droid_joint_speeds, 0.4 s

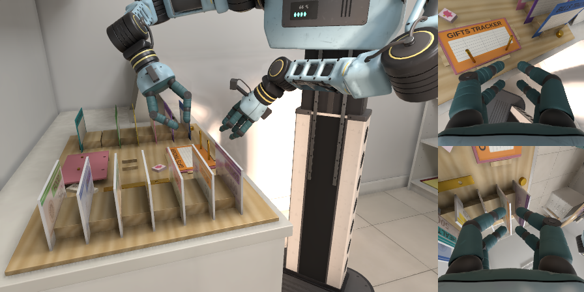R joints 64 77 -81 114 -71 62 72, 388 -220 960, -6 54 -84, -68 59 43, 15, tips 19 -15 131, 19 16 131, -19 15 131, -19 -15 131. L joints 54 0 -112 111 -161 51 -23, 174 -219 886, 6 -70 -71, -91 -34 25, 19, tips 19 18 131, 19 -18 131, -19 -18 131, -19 18 131. Torso joints 766. Base. Camera 894 213 1140, -79 -51 -34, -54 84 -2

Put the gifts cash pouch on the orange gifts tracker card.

[0.34, -0.73, -0.21, 0.10, -1.03, 0.18, 1.00, 0.87, 0.000, 0.000, 0.000, 0.000, 0.000, 0.000, 0.000, 0.000, 0.000, 0.000, 0.000, 0.000, -0.01, 0.00, 0.00, -0.01, -0.01, 0.00, 0.00, 0.82, 0.000, 0.000, 0.000, 0.000, 0.000, 0.000, 0.000, 0.000, 0.000, 0.000, 0.000, 0.000, 0.003, 0.000, 0.000, 0.000]
